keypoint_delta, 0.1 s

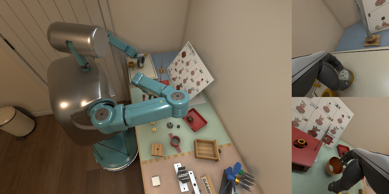R 46 758 515, 0 100 0, 98 0 -21, 72, tips 15 3 124, 21 90 125, 4 90 126. L -74 825 963, 0 100 0, -50 0 -87, 42, tips 16 -18 125, 21 -74 126, 4 -75 125. Base. Camera 1666, -3 81 59, 100 4 0

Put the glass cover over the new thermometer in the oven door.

R500500500504500499496500501t500500500i500500500m500500500 L500505500507500513493500487t500489498i500507499m500504499 B500500500
